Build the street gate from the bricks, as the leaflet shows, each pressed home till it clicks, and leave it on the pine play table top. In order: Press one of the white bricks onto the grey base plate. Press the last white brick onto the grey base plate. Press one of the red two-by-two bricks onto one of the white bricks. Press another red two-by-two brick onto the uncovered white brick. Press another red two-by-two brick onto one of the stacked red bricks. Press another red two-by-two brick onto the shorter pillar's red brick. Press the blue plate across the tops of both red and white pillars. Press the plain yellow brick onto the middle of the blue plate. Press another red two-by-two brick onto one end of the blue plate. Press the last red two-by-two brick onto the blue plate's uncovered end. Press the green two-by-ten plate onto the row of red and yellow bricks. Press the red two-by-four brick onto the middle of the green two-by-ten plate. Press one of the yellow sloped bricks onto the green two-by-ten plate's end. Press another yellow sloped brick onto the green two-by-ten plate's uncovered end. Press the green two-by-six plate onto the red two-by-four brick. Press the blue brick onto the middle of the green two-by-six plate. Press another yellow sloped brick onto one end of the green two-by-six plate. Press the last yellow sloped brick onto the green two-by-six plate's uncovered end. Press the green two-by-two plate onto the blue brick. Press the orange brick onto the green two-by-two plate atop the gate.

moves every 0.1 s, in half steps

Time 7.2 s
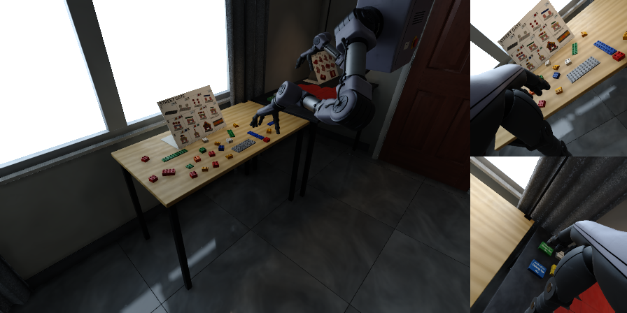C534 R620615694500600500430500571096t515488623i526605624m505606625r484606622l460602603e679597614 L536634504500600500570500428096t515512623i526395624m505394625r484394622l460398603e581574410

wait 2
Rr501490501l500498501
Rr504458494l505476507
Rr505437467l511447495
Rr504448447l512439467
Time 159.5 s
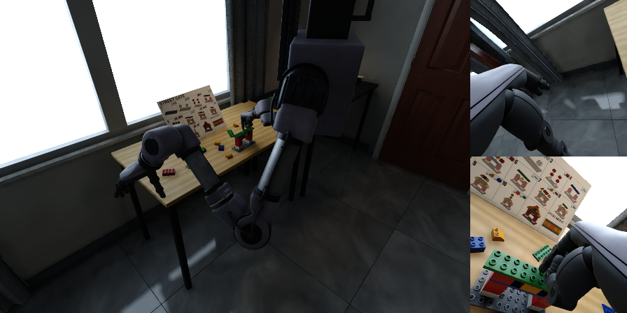C534 R511669574487598516441480578000t521544580i521551626m505543574r489540566l473537560e613620533 L429628389500600500596500472096t515512623i526395624m505394625r484394622l460398603e510631357

R436492491489540499500i500496499
R415510482485550500500
R406524480485554498500
R404534481484558496500
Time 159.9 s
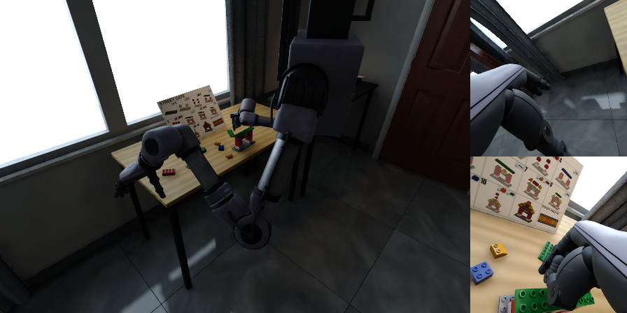C534 R496670572492599509471489595000t521545580i520547625m505543574r489540566l473537560e582639515 L429628389500600500596500472096t515512623i526395624m505394625r484394622l460398603e510632357

R407540482486558495500
R415544482490552494500
R426542485492544494500
R441538488493536496500
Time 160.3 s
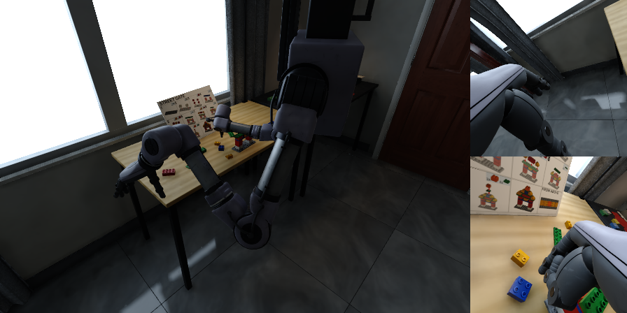C534 R477680567498600502509498600000t521545580i520547625m505543574r489540566l473537560e550640506 L429628389500600500596500472096t515512623i526395624m505394625r484394622l460398603e510632357

R457534492495528497500
R474528496498518499500
R487520497500508498500
hold
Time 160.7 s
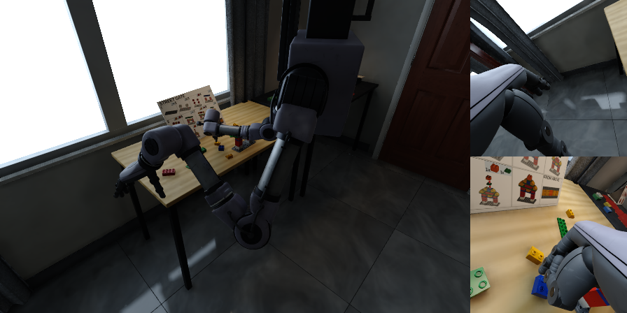C534 R471685566500600500524500597000t521545580i520547625m505543574r489540566l473537560e539636506 L429628389500600500596500472096t515512623i526395624m505394625r484394622l460398603e510631357

R500504500500500500500
hold
hold
hold
Rt500500508i501509503m500500504
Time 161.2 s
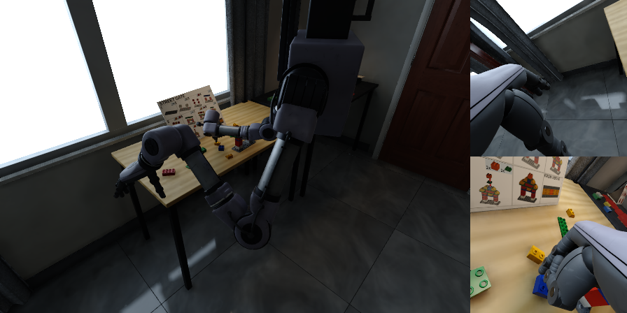C534 R471686566500600500524500597000t521545580i520547625m505543574r489540566l473537560e539636506 L429628389500600500596500472096t515512623i526395624m505394625r484394622l460398603e510631357

Rt498491529i502528505m500505522
Rt496467542i504546502m500529544
Rt495449535i504544499m500554545
Rt497454516i503531496m500552528
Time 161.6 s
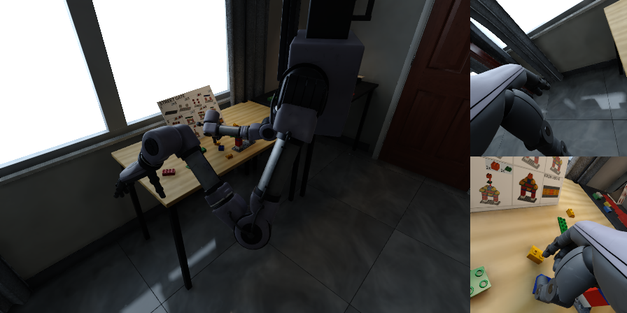C534 R471686566500600500524500597046t517517622i524589628m505568618r489540566l473537560e539636506 L429628389500600500596500472096t515512623i526395624m505394625r484394622l460398603e510631357

Rt498471501i502517496m500538508
Rt499488498m500517500
hold
B501501501
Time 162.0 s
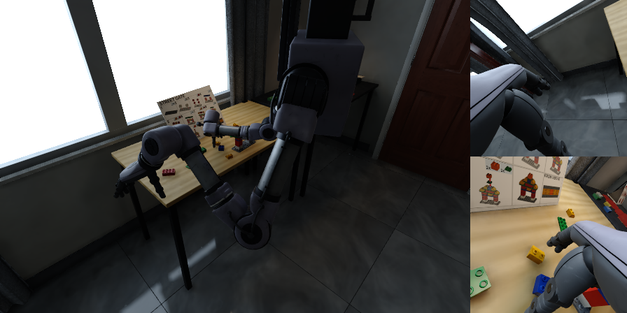C534 R471686566500600500524500597096t515489623i526606624m505606626r489540566l473537560e539636506 L429628389500600500596500472096t515512623i526395624m505394625r484394622l460398603e510631357

B504504509
B509511525
B516520542
B521526555
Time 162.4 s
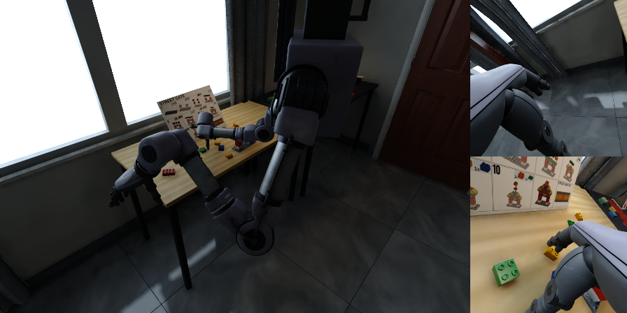C534 R458686557500600500517500599096t515488623i526606624m505606625r489540566l473537560e529636501 L429628378500600500598500479096t515512623i526395624m505394625r484394622l460398603e511632350

B524531564
B524532567
B523531565
B521527557
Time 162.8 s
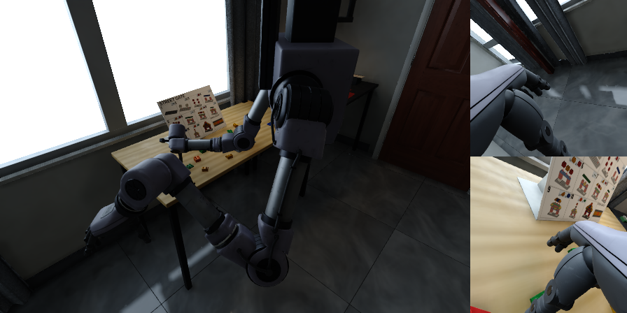C534 R423686523500600500498500600096t515488623i526606624m505606625r489540566l473537560e505636482 L429628341500600500600500498096t515512623i526395624m505394625r484394622l460398603e516631331

B516520544
B510512527
B503504511
hold
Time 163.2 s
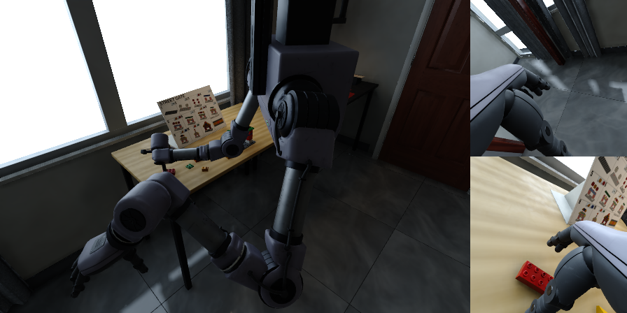C534 R410686504500600500488500599096t515488623i526606624m505606625r489540566l473537560e494636472 L433628324500600500600500507096t515512623i526395624m505394625r484394622l460398603e520631322

hold
R500500500
hold
hold
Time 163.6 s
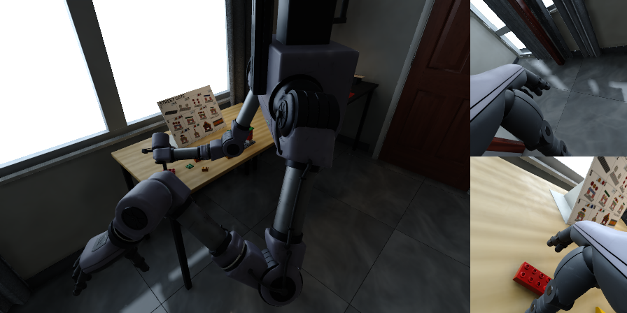C534 R410686505500600500489500599096t515488623i526606624m505606625r489540566l473537560e495636473 L433628325500600500600500507096t515512623i526395624m505394625r484394622l460398603e520631323

hold
R500502500t500507502i500498501m500498500
R500504500t500511502i499495501m500495500
R500506500t500513501i499492501m500491500
